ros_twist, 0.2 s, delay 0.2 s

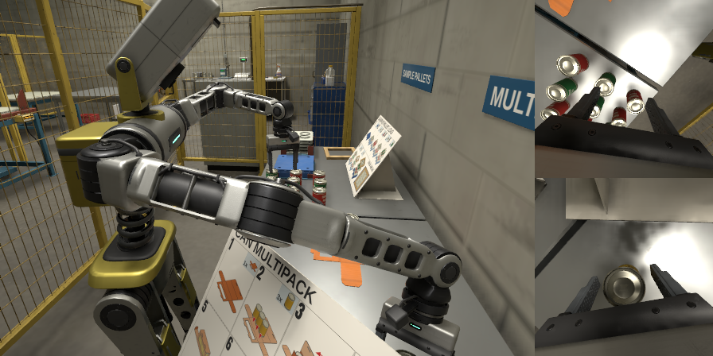R 539 -385 41, -23 -25 -94, -73 68 -1, 88. L 400 329 172, 0 0 -100, -99 -14 0, 79. Base. Camera 301 -742 563, 4 93 -37, 100 -5 -2

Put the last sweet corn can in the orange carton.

right_twist: {linear: {x: 0.001, y: -0.001, z: 0.000}, angular: {x: 0.00, y: 0.00, z: 0.00}}
right_gripper: {position: 0.013}
left_twist: {linear: {x: 0.000, y: 0.000, z: 0.000}, angular: {x: 0.00, y: 0.00, z: 0.00}}
left_gripper: {position: 0.079}
cmd_vel: {linear: {x: 0.000, y: 0.000}, angular: {z: 0.00}}
